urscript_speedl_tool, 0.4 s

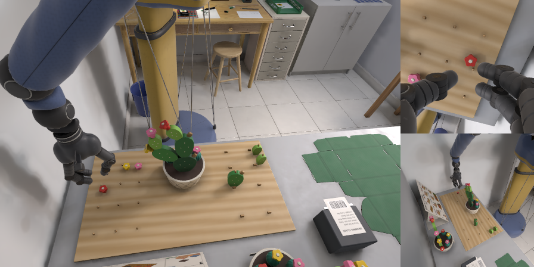R -298 612 365, 3 100 2, -94 4 -35, 25, tips 0 -24 176, 15 23 178, -15 23 178. Base. Camera 740, 3 75 66, 100 -4 0

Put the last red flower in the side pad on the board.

speedl(in_tool([-0.001, 0.007, 0.139, -0.07, -0.01, -0.73]), a=5)
rq_move(214)
set_thumb([0.000, 0.000, 0.000])
set_index([0.000, 0.000, 0.000])
set_middle([0.000, 0.000, 0.000])
set_base([0.000, 0.000, 0.000])
